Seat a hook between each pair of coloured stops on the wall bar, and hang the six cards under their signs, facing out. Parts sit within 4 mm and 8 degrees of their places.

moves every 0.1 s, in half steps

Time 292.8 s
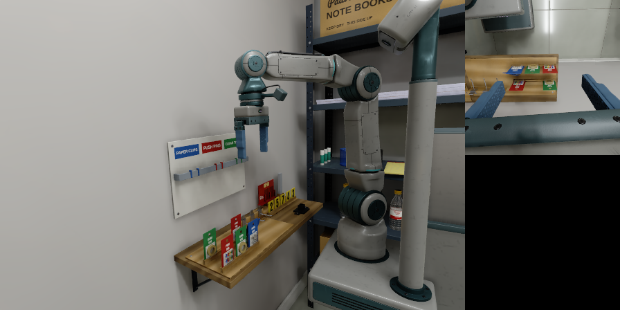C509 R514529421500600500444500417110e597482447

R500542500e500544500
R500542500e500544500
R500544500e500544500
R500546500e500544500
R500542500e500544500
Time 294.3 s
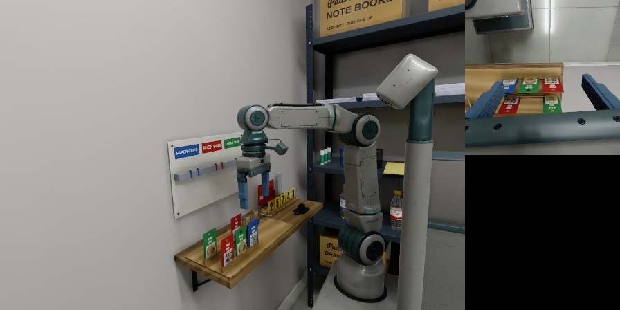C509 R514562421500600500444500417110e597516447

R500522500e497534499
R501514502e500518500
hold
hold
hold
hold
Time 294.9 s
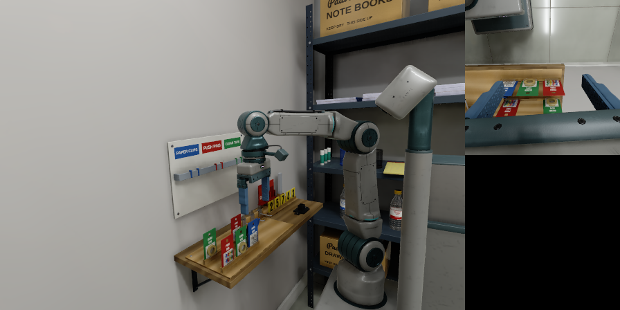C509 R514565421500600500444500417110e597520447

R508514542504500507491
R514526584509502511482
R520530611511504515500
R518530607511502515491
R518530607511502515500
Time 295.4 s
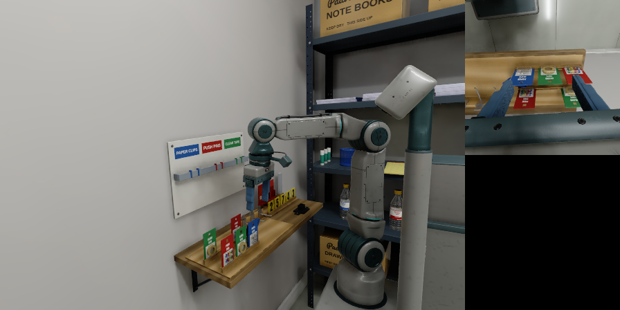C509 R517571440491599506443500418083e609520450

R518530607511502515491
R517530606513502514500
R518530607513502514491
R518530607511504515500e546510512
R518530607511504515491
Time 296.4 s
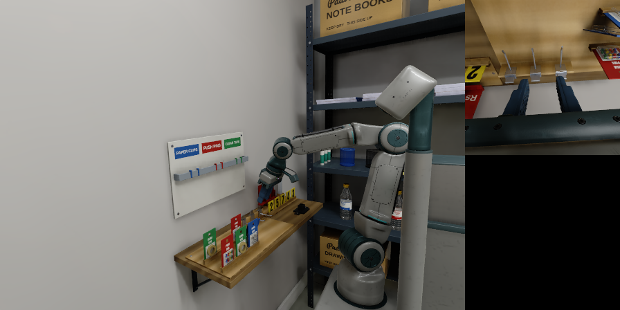C509 R526586495466591525440499420038e629524454

R516530604510502513496e505502509
R504542590509502511500e485496511
R491552572507502508500e467492510
R489540541505502504500
R495516515
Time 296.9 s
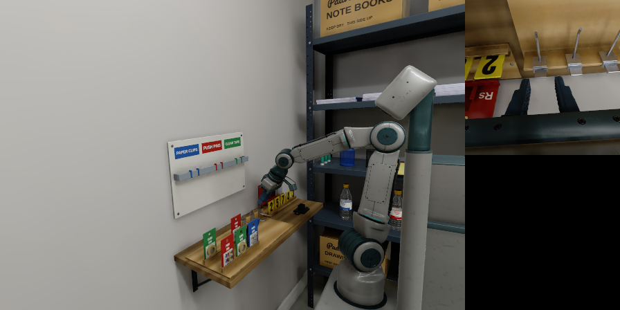C509 R527597515460586531438499421034e625523456

hold
hold
R492516507
R486532515501500502500
R481538518
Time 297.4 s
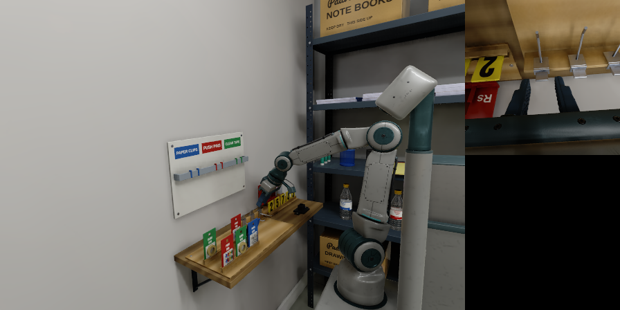C509 R525600517459586531438499421034e622523456

R485530514
R490518506
R497508502
hold
R500500500500500500481
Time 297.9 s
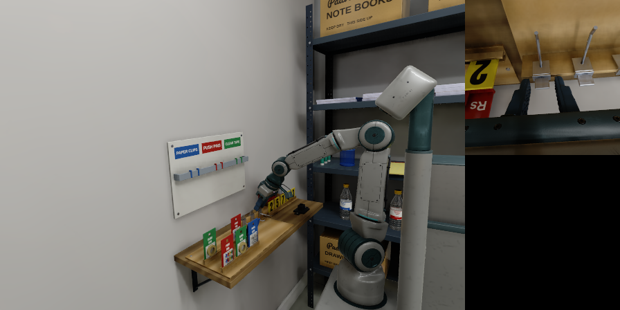C509 R523604519459585532438499421034e617522456

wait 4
R500500500500500500495
hold
hold
R500468500
R500434500
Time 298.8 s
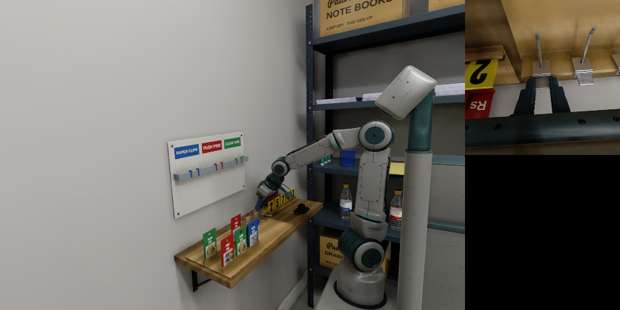C509 R523602518459585532438499421019e618522456

R495406499
R484396496
R475390493499500498500
R474390494e487496505
R471390494
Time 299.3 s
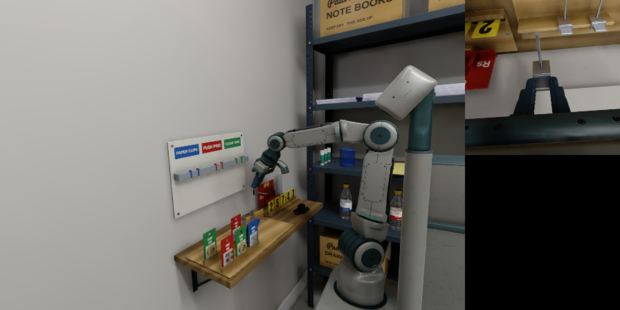C509 R519576517459586531438499421019e620522456

R472390495
R471390494
R471388494499500498500
R471388494
R468396498
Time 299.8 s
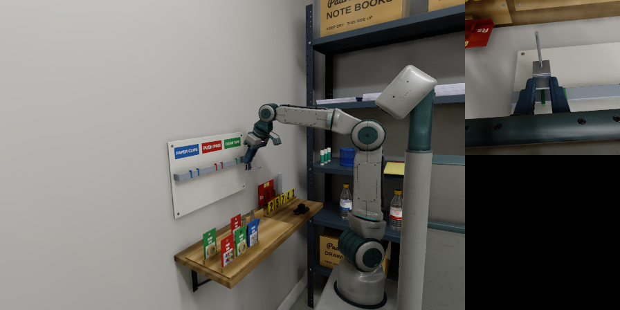C509 R512547516460586531438500421019e608521455

R459422510
R449452520
R462480518500500500500
R484494509
hold
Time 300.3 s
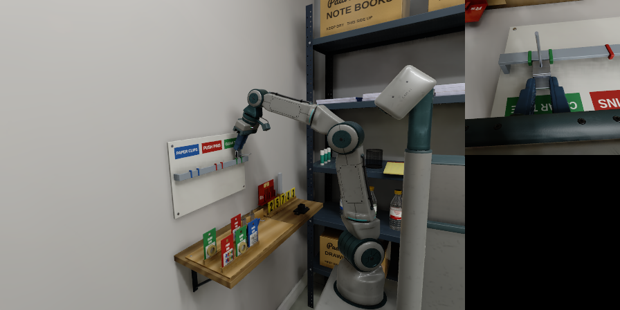C509 R503535519460587531438500421019e591521454

hold
hold
hold
R500502500
R498504501501500502500
R497508502
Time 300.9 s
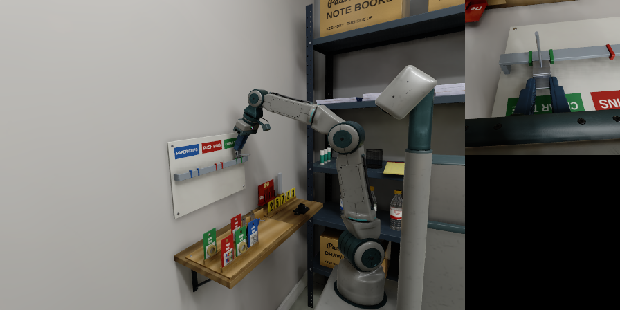C509 R503536519460586531438499421019e592521454

R497510502
R498510501
R502510499
R502510499
R500510500
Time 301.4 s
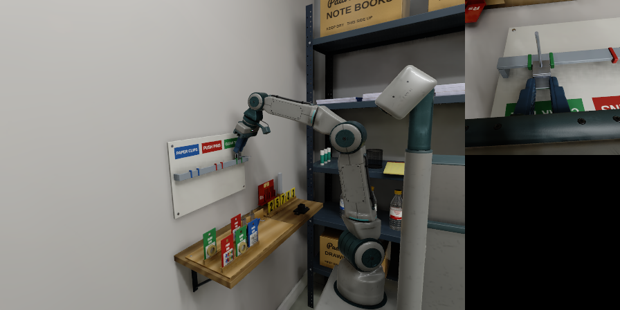C509 R503539519459586531438499421019e593521454

R500510500
R501512502
R501512502
R500512500
R500510500
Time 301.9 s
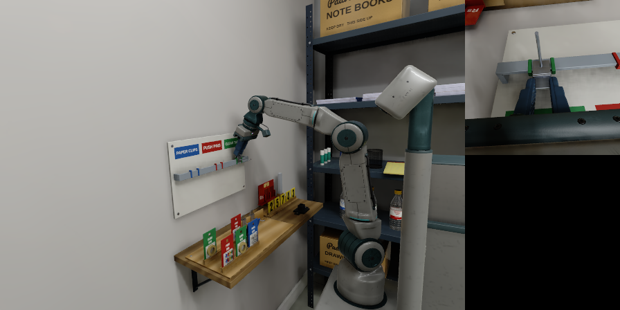C509 R503542519460586531438499421019e595521454

R502510499
R500510500
R500510500
R500508500
hold
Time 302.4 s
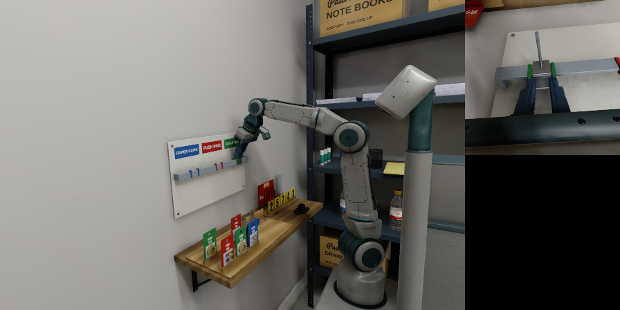C509 R503544519459586531438499421019e596521454

hold
R500500500500500500500
hold
hold
hold
R500500500500500500515
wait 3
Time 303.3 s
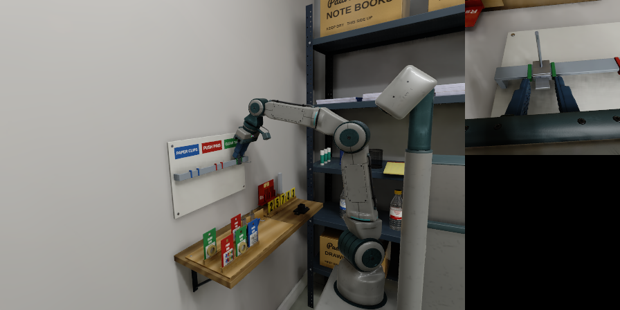C509 R503544519459586531438499421034e596521454

R503494498
R511482491
R520484483
R529514474
R533552469
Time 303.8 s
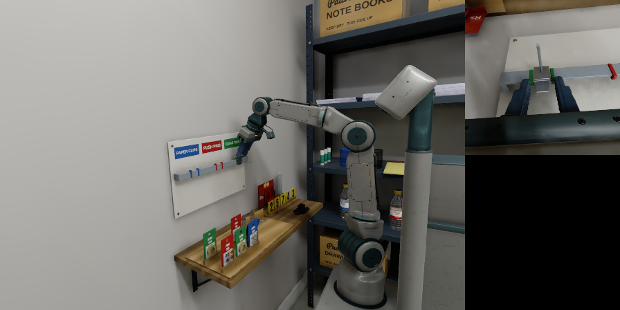C509 R507544515459586531438499421034e602520454

R533580469
R530592471
R528596472
R528596472
R524598474
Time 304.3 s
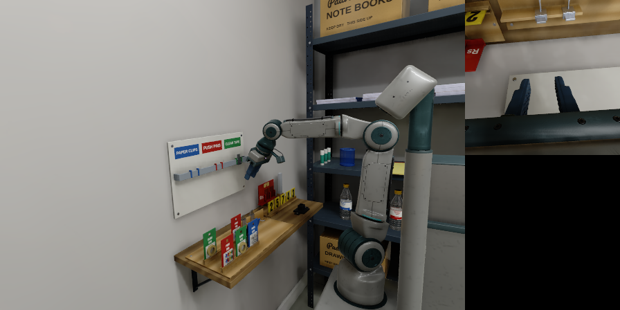C509 R515568508459586531438499421034e619522455

R523600475
R523600475e532506502
R519596482
R503592494
R493578504500500500500
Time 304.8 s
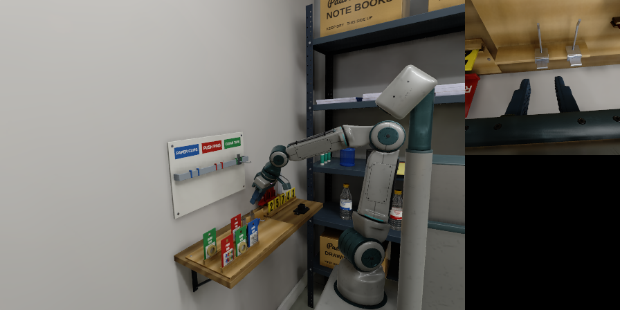C509 R518593503459586531439499421034e624523455

R493544504
hold
R500498500
hold
R497506502
R489522509
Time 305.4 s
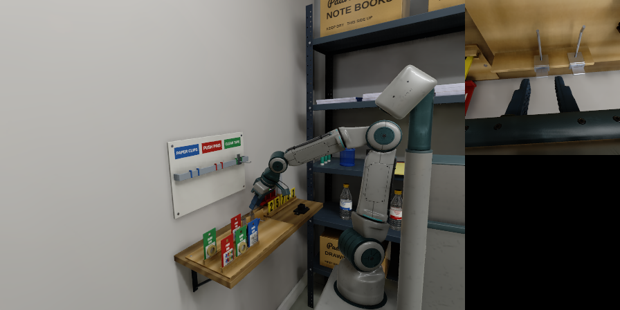C509 R518596504459586531439499421034e621522455

R485536514
R483536515
R487528510
hold
R498504501
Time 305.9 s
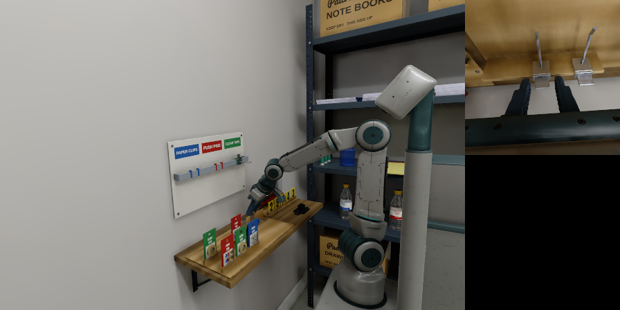C509 R514604507459586531439499421034e613521454

hold
R500500500501500502481
R500500500
R500500500500500500500
hold
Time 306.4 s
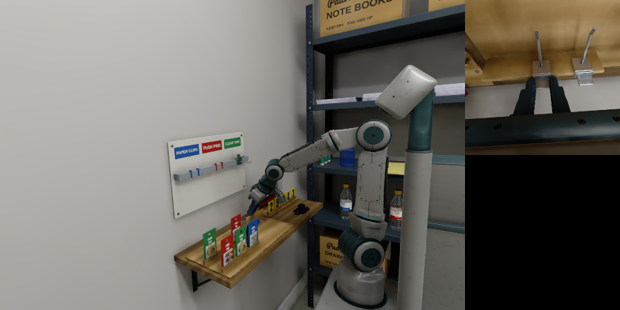C509 R514604507458585532438499421019e613521454

R500500500500500500495
hold
hold
R500468500
R499434498
R492410491
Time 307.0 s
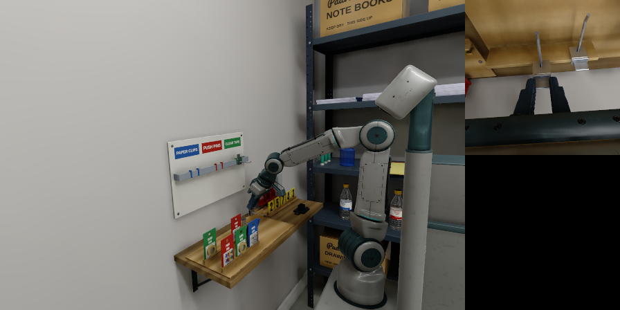C509 R514595506458585531439499421019e616521454

R481408479
R472406472
R468402468
R466402469499500498500e481498504
R463404468
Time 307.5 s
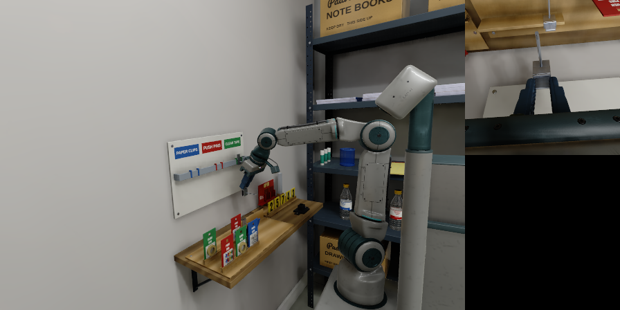C509 R507571499459586531439499421019e615521454

R461404472
R459404473
R456406477
R454408480
R452408482498500501500
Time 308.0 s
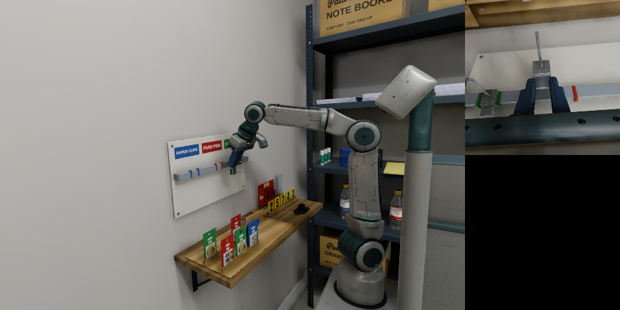C509 R495546493459586531439499421019e603520452

R450412485
R442438499500500500500
R438468513
R455490514
hold
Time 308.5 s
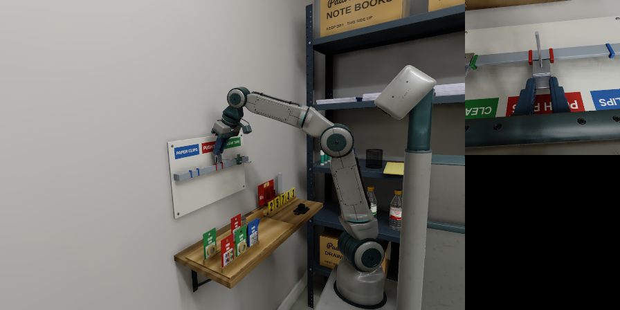C509 R483535493460586531439499421019e582523450

hold
hold
R500502500
R500504500
R498508501
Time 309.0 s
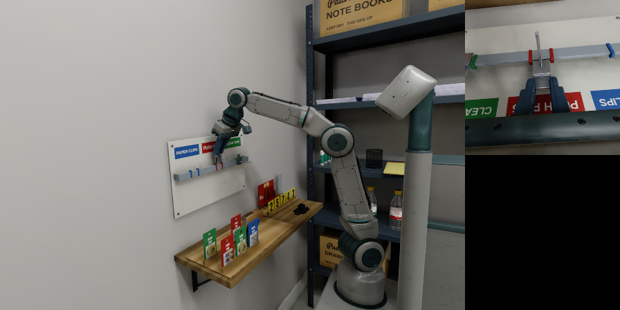C509 R483536493459586531439499421019e582522450

R498510501501500502500
R500510500
R502510499
R501510497
R499510498
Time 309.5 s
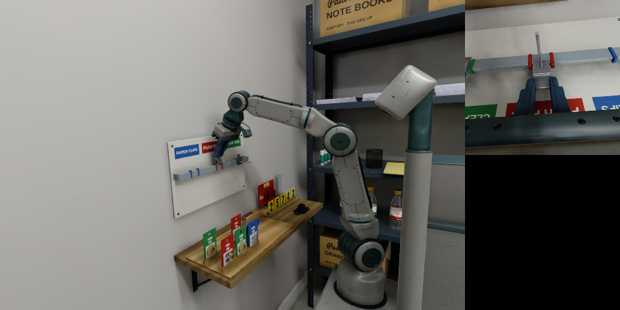C509 R483538493459585531439499421019e584522450

R500510500
R501510502
R501510502
R502510499
R500510500
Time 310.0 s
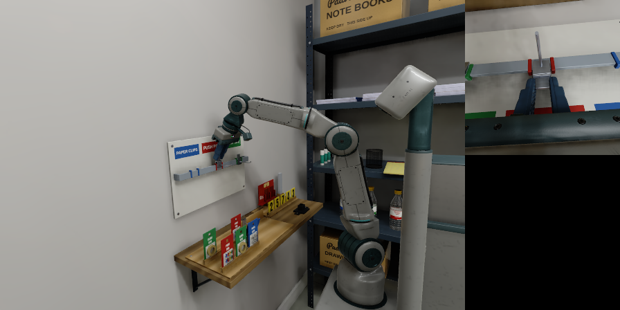C509 R483541493458585531439499421019e586522450

R500510500
R500512500
R500512500
R500510500
hold
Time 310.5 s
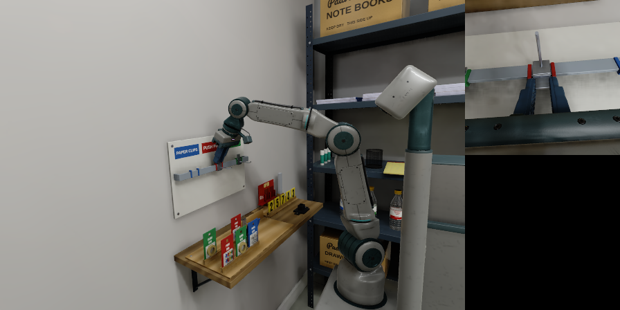C509 R483544493458585531439499421019e587522450

hold
R500502500500500500515
hold
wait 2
R502498499
R509484495
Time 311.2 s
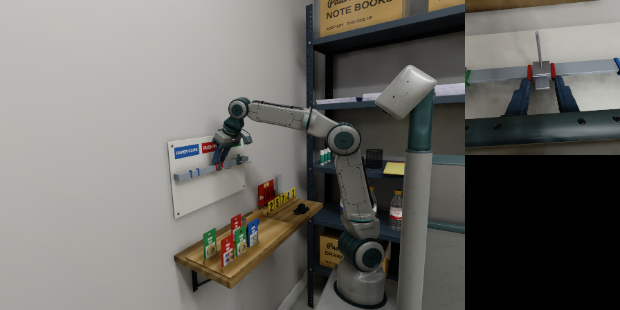C509 R483544493459585531439499421034e587522450

R520470486
R546476471
R571496459
R583524456
R579552465
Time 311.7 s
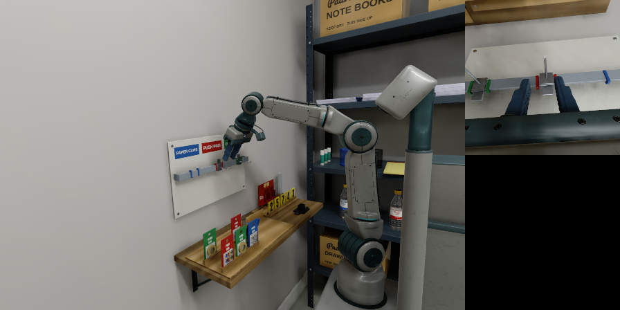C509 R496542486458585531439499421034e602520452

R567580480e592506523
R555592491
R547600498
R546600499
R545602502
